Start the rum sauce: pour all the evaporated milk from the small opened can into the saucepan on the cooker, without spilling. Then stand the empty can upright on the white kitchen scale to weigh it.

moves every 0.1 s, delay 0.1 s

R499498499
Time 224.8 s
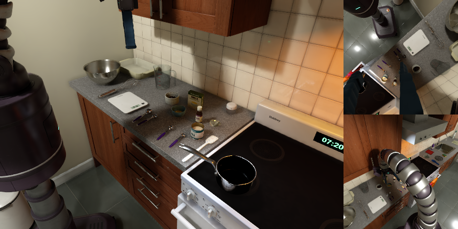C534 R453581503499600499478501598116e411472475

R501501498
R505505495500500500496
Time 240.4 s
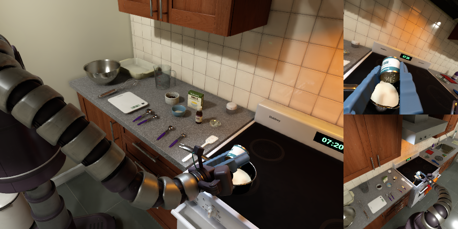C534 R564642395583503555548446431059e454600355

hold
R499499502498500502500e505489501
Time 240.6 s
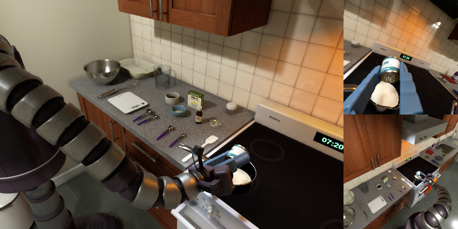C534 R564642395583503555548446431059e454600355

R499499502496500504500e510476502
R499498503492500508500e517458505
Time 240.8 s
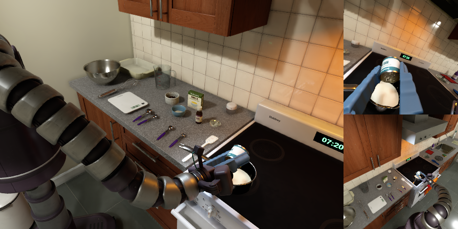C534 R564642395583504555548446431059e454598355

R500497505488499511500
R498496510486496513500
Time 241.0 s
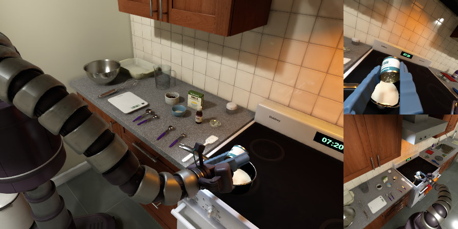C534 R564642395583511554550445434059e457590356

R495494513485494513500
R491491519485492512500
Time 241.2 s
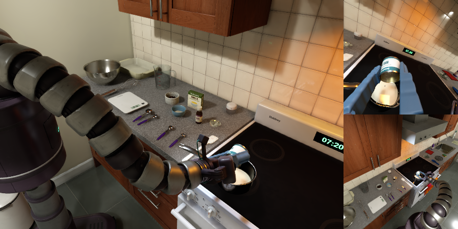C534 R563642397580523555557443441059e460579358

R488489524486490511500
R486488528487488510500
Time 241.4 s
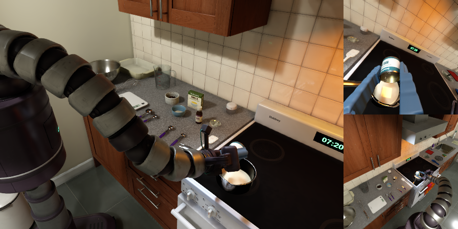C534 R562641400575536555565442450059e463568361

R484488530487487509500
R481488533487486508500
